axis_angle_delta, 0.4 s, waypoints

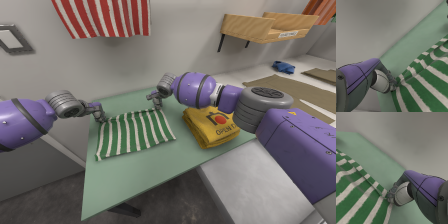R 654 59 822, 0 0 -100, 90 44 0, 0, tips 15 42 124, 22 50 125, 6 51 126, -13 50 122. L 559 330 821, 0 0 -100, -98 -20 0, 0, tips 14 -43 124, 23 -52 126, 3 -50 125, -13 -50 122. Base. Head 0 45. Camera 186 0 1248, 71 0 -71, 0 -100 0

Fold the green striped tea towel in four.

right position: 0.8 0.5 0.0; gripper: 3.3; thumb: 0.0 -1.9 0.0; index: -0.1 2.1 0.0; middle: -0.2 1.9 -0.1; ring: 0.0 2.0 0.0
left position: 0.9 0.2 0.1; gripper: 3.3; thumb: 0.1 2.0 0.0; index: -0.2 -1.8 -0.1; middle: 0.1 -1.9 0.0; ring: 0.1 -1.9 -0.1
